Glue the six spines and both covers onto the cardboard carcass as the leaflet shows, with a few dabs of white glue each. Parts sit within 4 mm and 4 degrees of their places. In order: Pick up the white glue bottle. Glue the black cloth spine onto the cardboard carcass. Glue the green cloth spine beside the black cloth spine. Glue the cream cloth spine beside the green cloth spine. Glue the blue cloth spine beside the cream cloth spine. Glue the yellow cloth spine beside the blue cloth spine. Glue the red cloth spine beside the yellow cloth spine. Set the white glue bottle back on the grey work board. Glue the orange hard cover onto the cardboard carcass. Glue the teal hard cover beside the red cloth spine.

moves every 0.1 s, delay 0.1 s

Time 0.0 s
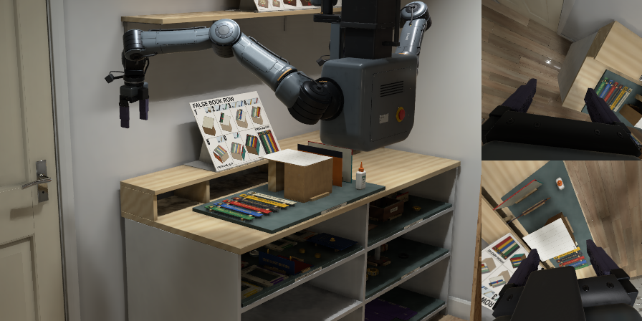C515 R594632999493600502552505415094e659551962 L411632875496599512547491588094e488560848

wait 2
L500501499499499500500
L500501497498498500500
L500502495497497500500
L500503493496496499500
L501504491495495499500
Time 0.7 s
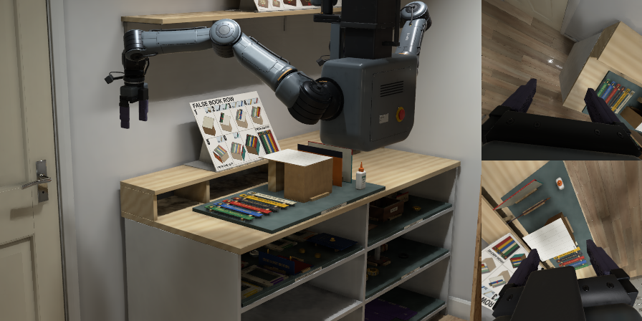C515 R594632999493600502552505415094e659551962 L411632874496600509544494590094e488560849

L500503489493493500500
L500503488492492500500e501505506
L500503485491491500500e500507507
L501503483489489501500e501506508
L501503482488488501500e502506508
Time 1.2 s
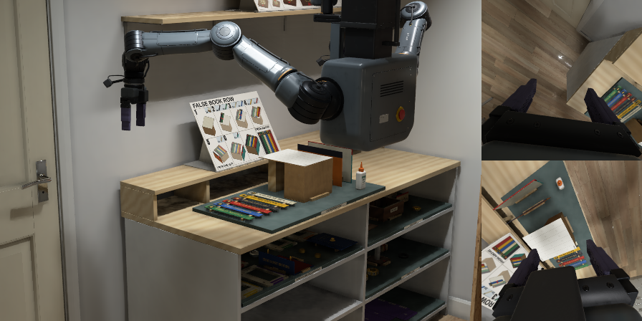C515 R594632999493600502552505415094e659551962 L412634866496600493530508595094e489562851

L501502481488487502500e502506508
L500500480486486503500e503507509
L501498479485485504500e504508510
L501495478484484506500e503508510
L502494477483484507500e503510511
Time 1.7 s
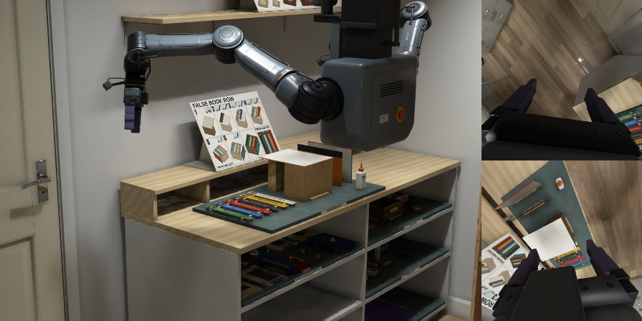C515 R594633999493600502552505415094e659551962 L412634854496593463498537593094e490566857

L502491477482484509500e504510512
L502488478481483511500e504510512
L503485479481482513500e504510511
L504481481480482515500e505511512
L504478483479483517500e506512513
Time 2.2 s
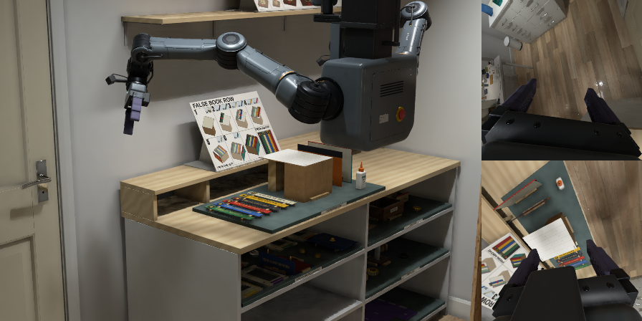C515 R594632999493600502552505415094e659551962 L413627843495575434463559571094e492571863

L505475486478484520500e507514514
L506471489477485522500e507515514
L507468493476486525500e508515513
L508465496475487528500e508517514
L508465498473488532500e508523515
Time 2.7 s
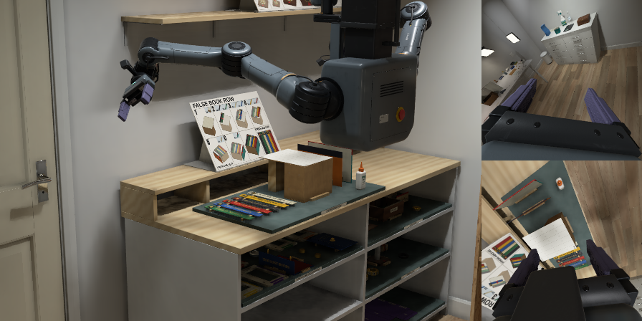C515 R594632999493600502552505415094e659551962 L417611837494537407421555527094e496578870

L506474496473490531500
L501491489478493522500e501539511
L494507480484495511500e497542504
L488514474488497504500e495543501
L484513473488500501500e495546498
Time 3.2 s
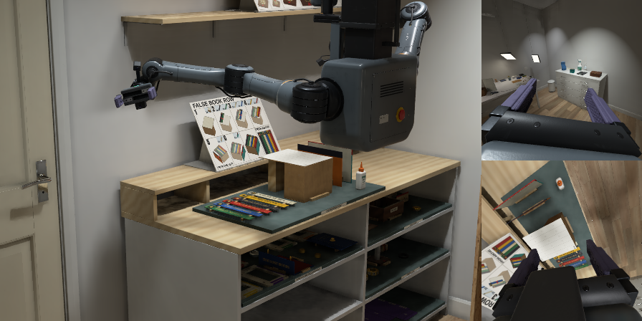C515 R594633999493600502552505415094e659551962 L417605830501496400403523498094e498595876

L482508476488503500500e497546497
L481503481487506499500e500547494
L480497488484508499500e502549492
L479494497482510498500e505550490
L479490507481512496500e508549489
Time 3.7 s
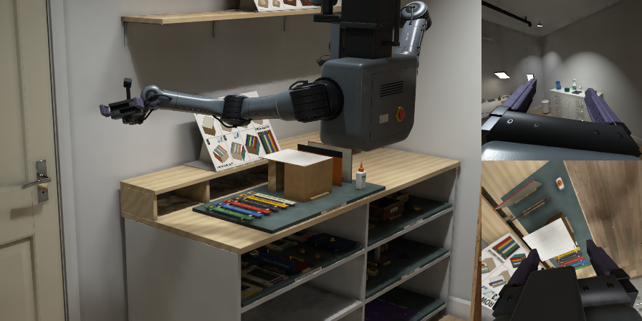C515 R594632999492600502552505415094e659551962 L407607820493470405402522500094e497620873

L480487518479513495500e511548487
L481488532476515494500e514549484
L484490545473516492500e517549481
L486492557470515488500e519547479
L488493562469512480500e520542479
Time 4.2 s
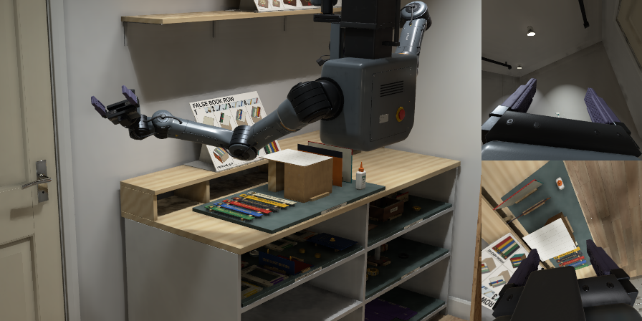C515 R594632999493600502552505415094e659551962 L397600837465436432408536513094e503646865

L490493558469506475500e519534481
L494494552470501474500
L497496547470499475500
L499495543468499477500
L501488538464499482500
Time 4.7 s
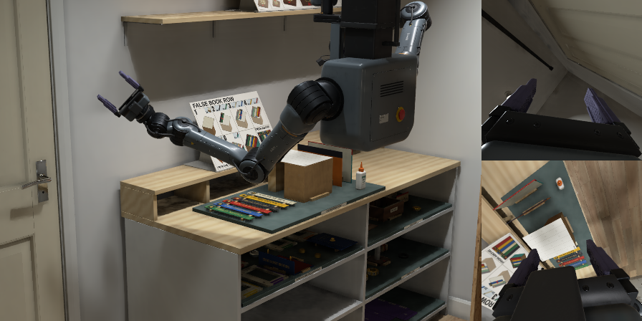C515 R594632999493600502552505415094e659551962 L394597867429434474435575487094e513663857

L501477530460499489500e493512476
L501465522455497496500e483506473
L504457516450495502500e473502467
L510457512446493507500e469498462
L516465508442490511500e468495458
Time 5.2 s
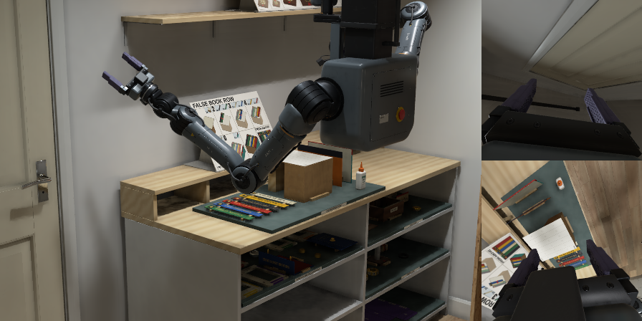C515 R594633999492600502552505415094e659551962 L396581881422441522447543427094e507668843

L519478505440486515500e470494453
L517493501444483520500e475495449
L513506499454484523500e482496445
L510516499463486524500e489496442
L509523501469488525500e495495442
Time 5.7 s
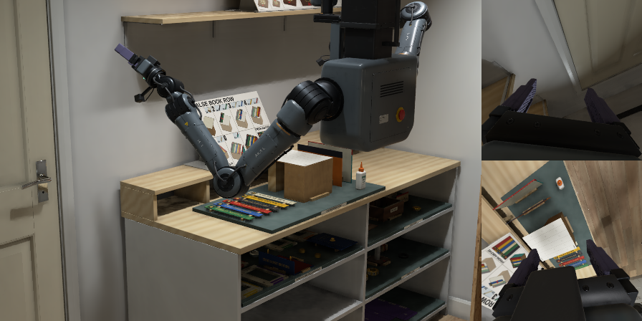C515 R594632999492600502552505415094e659551962 L405577883429456554481438424094e492665810

L510527503472491526500e498492444
L513530505473493526500e498488447
L519530512473495525500e497483451
L532526526473499526500e493476460
L547519542473504525500e487472474
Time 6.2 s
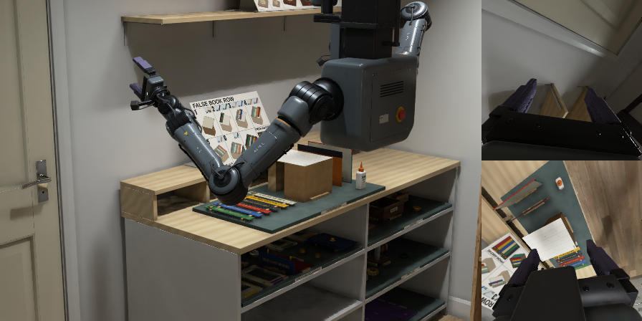C515 R594633999492600502552505415094e659551962 L413591888442456568524410462094e491660786

L557514550475508521500e483472487
L559514548477509518500e482472494
L557517540478508516500e483472496
L553522531479507516500e485473495
L548527523480507516500e488473494
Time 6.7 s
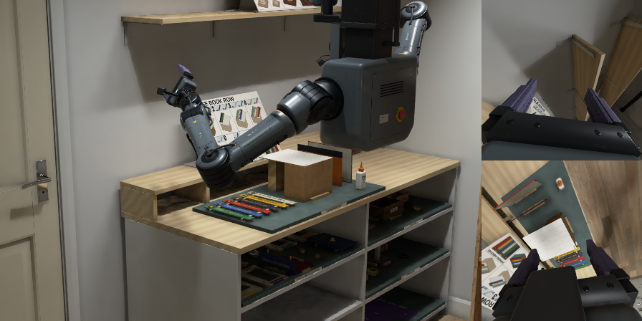C515 R594633999493600502552505415094e659551962 L444601912467475591555417498094e482645778

L543531516480506516500e490474494
L538533509481505515500e492475493
L533534502482505514500e494477491
L528535497483504514500e496479491
L524535493484504513500e497480491
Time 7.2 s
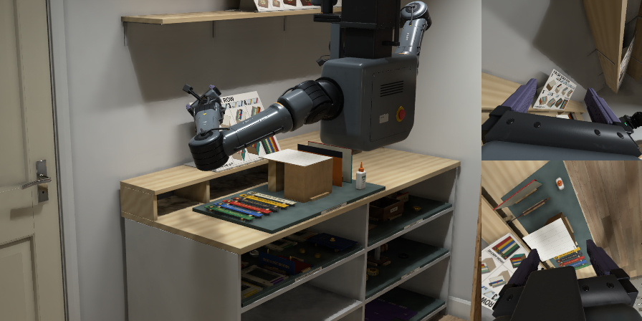C515 R594633999493600502552505415094e659551962 L466619918480502598578440518094e477631775

L521533490485504512500e498480490
L518532487485503512500e499481490
L515531484486503511500e501483489
L513529483487503510500e502486490
L511527482488502509500e503488492
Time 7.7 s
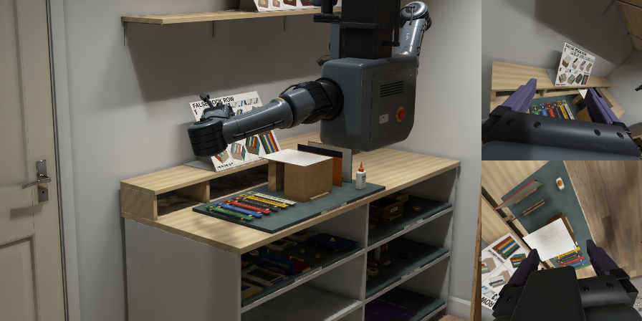C515 R594632999492600502552505415094e659551962 L477639910482527595591469526094e477619768

L510525482489502508500e503488491
L508523482490502507500e503488491
L507520483491502506500e503490492
L507518483491502506500e503491492
L506516484492502505500
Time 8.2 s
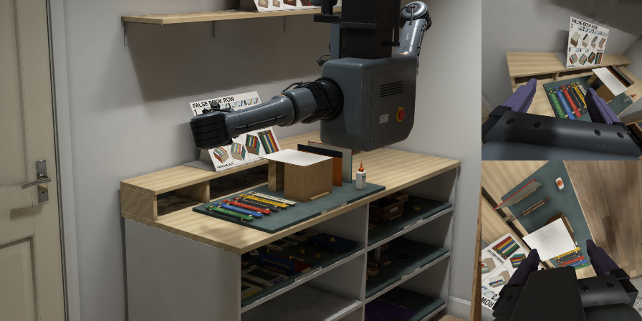C515 R594633999492600502552505415094e659551962 L481651901481541589595485527094e479614764

L505514485493502504500
L504513487494501504500
L504512488495501504500
L504509489495501503500
L503507491496501502500e502495497
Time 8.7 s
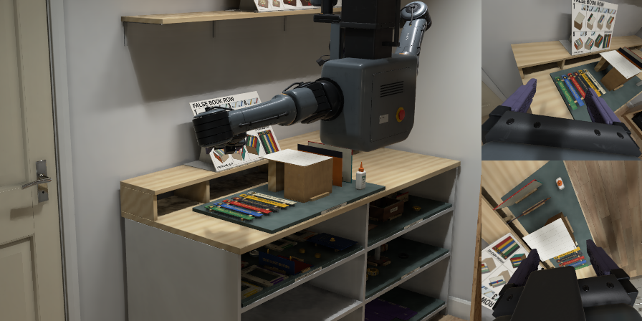C515 R594632999492600502552505415094e659551962 L484658893479550584597496526094e481612760

L502506494497501501500e500494497
L502504495498500501500
L501503496499500501500
hold
L500501499499500500500
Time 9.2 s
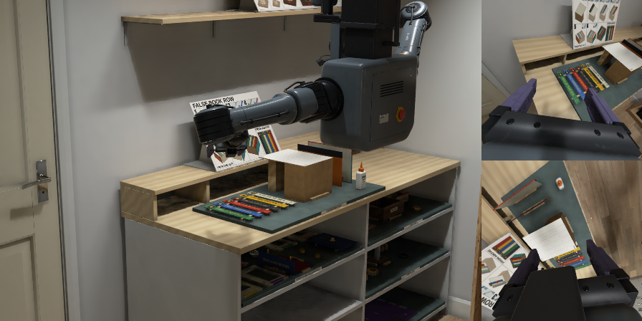C515 R594633999493600502552505415094e659551962 L484660890479553582597500525094e482610758

hold
hold
hold
R500498500 L500497500
R500492500e500492500 L500492500e500492500
R500484500e500484500 L500485500e500483500
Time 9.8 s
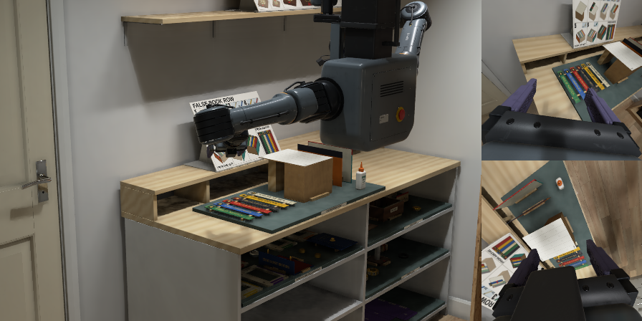C515 R594632999493600502552505415094e659551962 L485660890479553582597500525094e482610758

R500478500e500479500 L499478501e500479500
R500475500e499477499 L500474500e500478500
R500475500e499477499 L500476500e500478500
R500478500e499479499 L500478500e500479500
R500482500e500481500 L500482500e500481500
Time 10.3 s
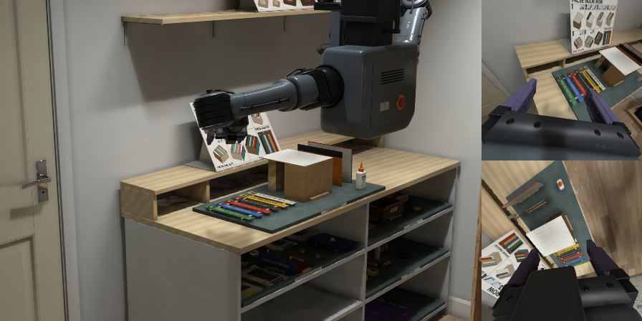C515 R594620999492600502552505415094e659539962 L485648890479553582597500525094e482599758

R500482500e500481501 L500482500e500481500
R500480500e500480500 L500479500e500479500
R500480501e500480500 L500480500e500480500
R500481500e500481500 L500482500e500481500
R500484500e500482501 L500484500e500482500
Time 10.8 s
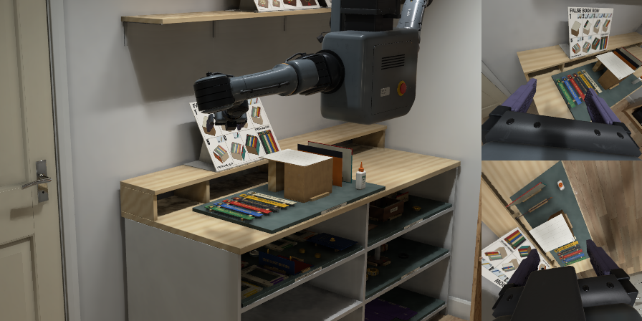C515 R594609999492600502552505415094e659528962 L485637890479553582597500525094e482587758

R500491500e501487502 L500490500e500486500
hold
hold
hold
hold
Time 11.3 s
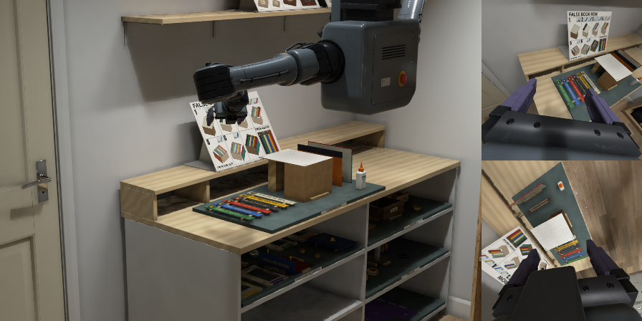C515 R594605999493600502552505415094e659523962 L485633890479553582597500525094e482582759

hold
B500497498
B500486491
B500471482
B500458473
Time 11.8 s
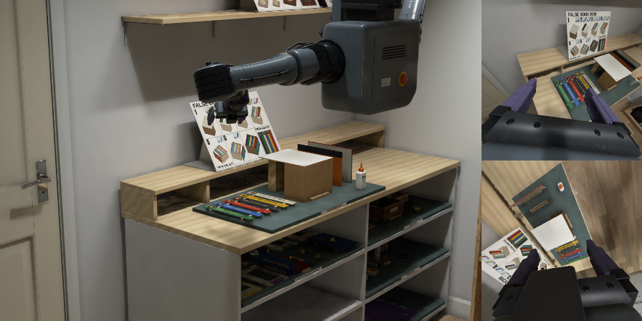C515 R597605999492600502551505414094e662523963 L486632892480553582597500524094e482582762

B499449467
B499446465
B499448466
B499456471
B499468479
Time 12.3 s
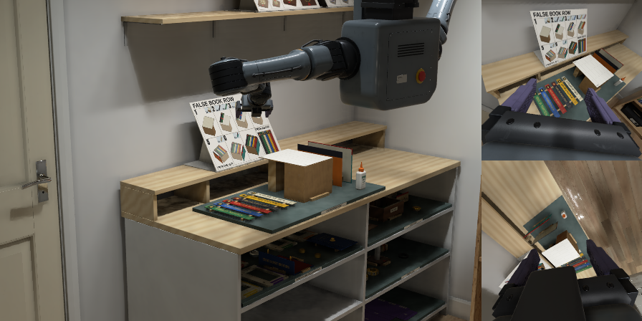C515 R636604999493600503540505409094e695523974 L512633925490553584599500512094e491582796

B500483489
L498499499
hold
hold
hold
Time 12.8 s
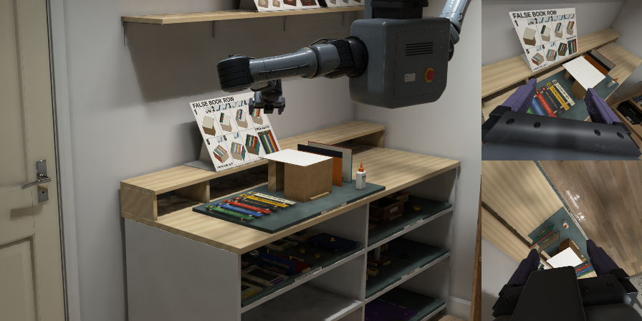C515 R649605999493600503536505407094e706523977 L521632935493553584600500508094e495582807

hold
hold
hold
R499503501500500501500
R498508503499500503500
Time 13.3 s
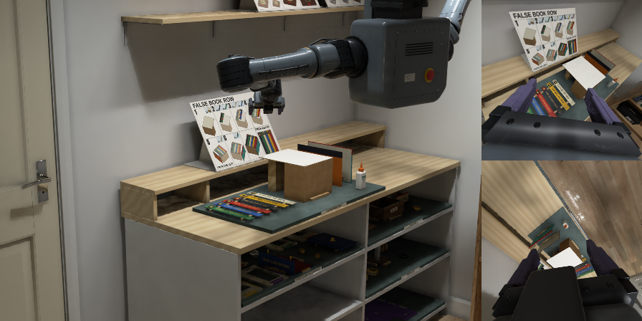C515 R649605999493600503536505407094e706523977 L521632935493553584600500508094e495582807

R497513504499499505500
R496518505499499507500
R495523506498500509500e512519507
R494528508498500511500e514522507
R492532508498500513500e517528507
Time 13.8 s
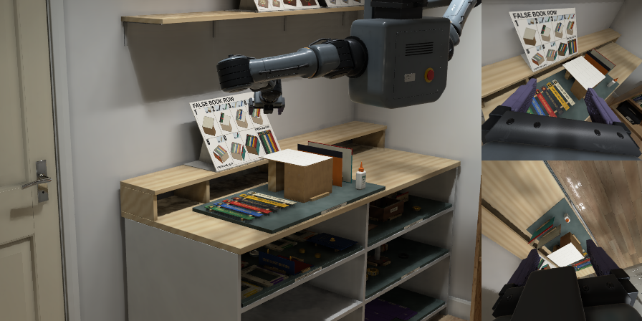C515 R647614999480598500536507407094e710530980 L521632935493553584600500508094e495582807

R491536507498501515500e520534506
R490539506498502517500e521538505
R489541506498503518500e522542503
R488543505499505518500e521546501
R488545503499506519500e521550498
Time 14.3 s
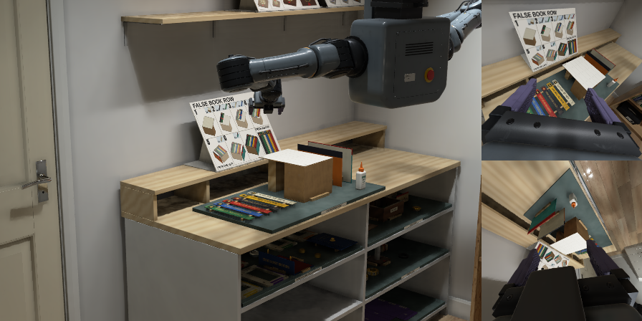C515 R641636999451587498529514405094e720549983 L521633935493553584600500508094e495582807

R488546501499507520500e520553495
R489546499499509520500e519554492
R490545497500511519500e516555486
R492545495500513518500e514556482
R492544493499514518500e511554479
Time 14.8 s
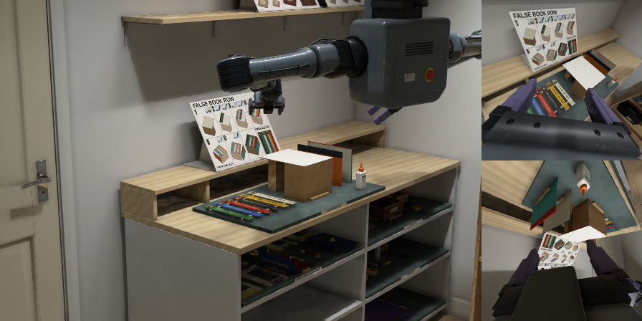C515 R636664999422562509504519402094e731583978 L521632935493553584600500508094e495582807

R493542491499515517500e507553477
R497541488500516515500e506550472
R499539485500517514500e503546471
R500537483499517512500e501543469
R501533482498516510500e498540469
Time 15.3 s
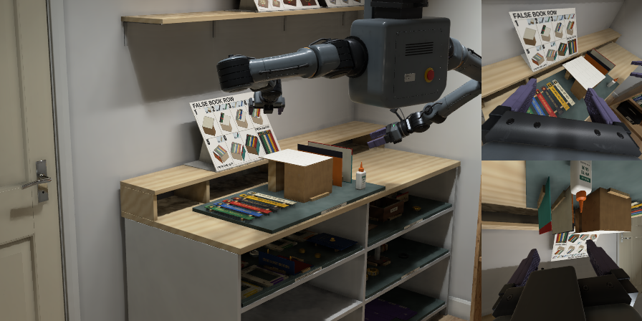C515 R634684999414540531473515405094e733605966 L521633935493553584600500508094e495582807

R502530481498515509500e497535469
R502528480499515508500e495531470
R502525481499514507500e494527472
R503521482498513505500e494523474
R503517483498511504500e495519477
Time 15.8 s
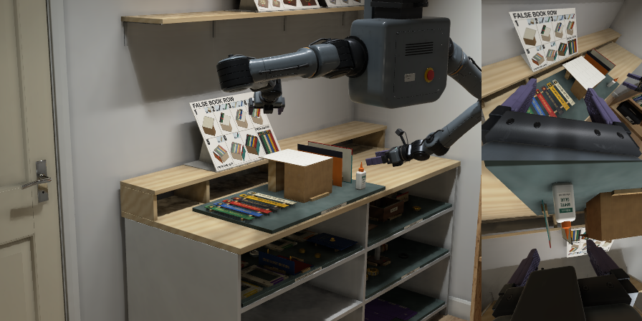C515 R635700999422528555444505418094e730626947 L521633935493553584600500508094e495582807

R502514485499509504500e494515481
R501511488499507503500
R501508491499505502500
R502505495499503501500
R501502498
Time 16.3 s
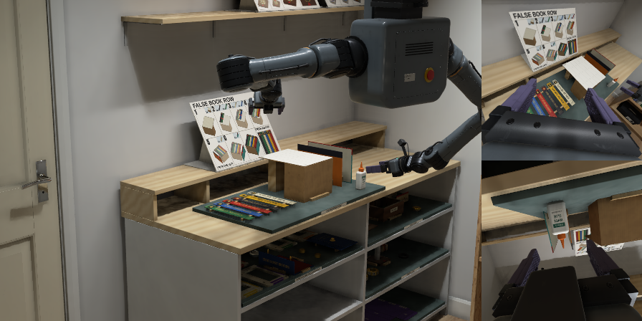C515 R636706999427526564434500425094e728632939 L521633935493553584600500508094e495582807

hold
hold
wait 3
R499500500
hold
hold
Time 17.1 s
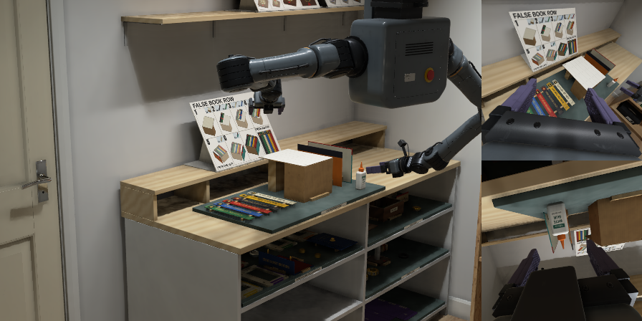C515 R636706999427526564434500425094e728632939 L521632935493553584600500508094e495582807

R493510506503501503478
R486521513507501507500
R479526517508500509500
R479526519508500509500
R480519518505500506500
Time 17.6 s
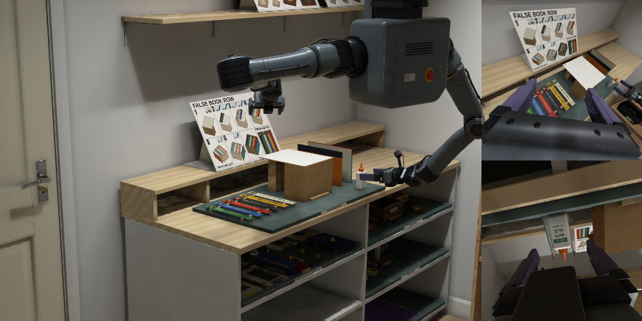C515 R629715999426511566434500425093e715643938 L521633935493553584600500508094e495582807

R481512515502500503500
R485507515
R486504514
R491502508
hold
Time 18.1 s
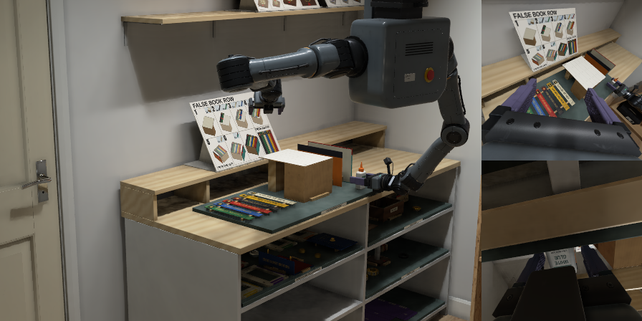C515 R620720999425505566434500425072e697652943 L521632935493553584600500508094e495582807

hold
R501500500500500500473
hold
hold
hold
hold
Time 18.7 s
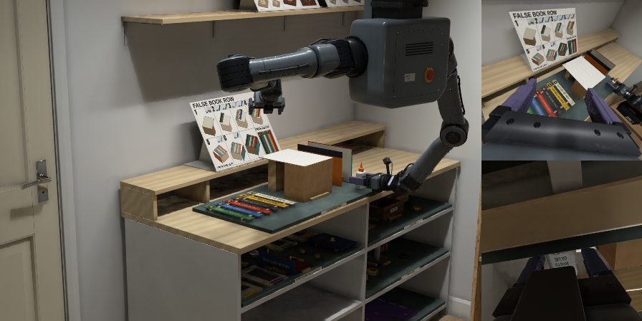C515 R619720999425505566434500425064e696652944 L521632935493553584600500508094e495582807

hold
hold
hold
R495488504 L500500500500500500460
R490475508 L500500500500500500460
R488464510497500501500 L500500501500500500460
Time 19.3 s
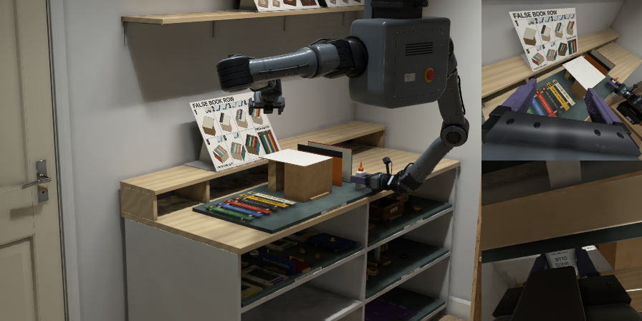C515 R618717999425505566433500425049e699650945 L521633935493553584600500508094e495582807

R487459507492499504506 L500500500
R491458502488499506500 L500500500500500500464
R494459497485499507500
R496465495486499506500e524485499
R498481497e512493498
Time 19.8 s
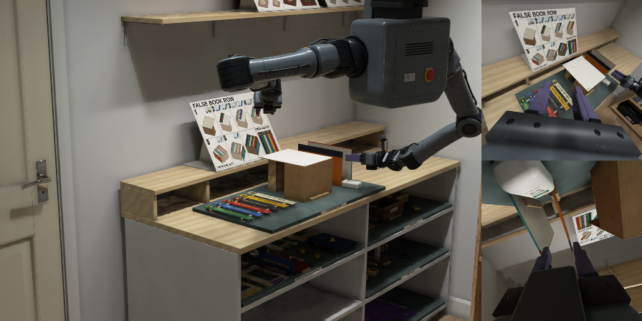C515 R613697999424511564435481426045e712643947 L521632935493553584600500508042e495582807

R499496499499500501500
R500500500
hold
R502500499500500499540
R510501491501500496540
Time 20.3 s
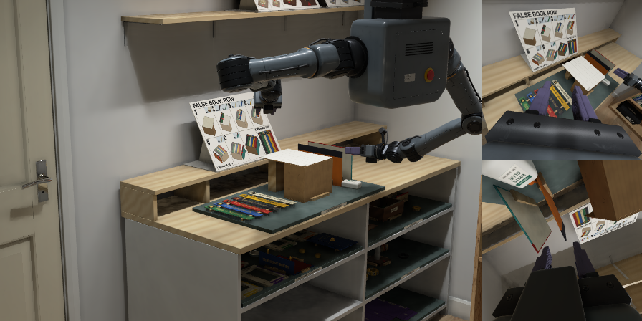C515 R613692999424513563436475428045e715641946 L521633935493553584600500508042e495582807

R520502483503499492540
R529508476505499489540
R533513475505499489540
R532521477504499490538
R529527483504499492500
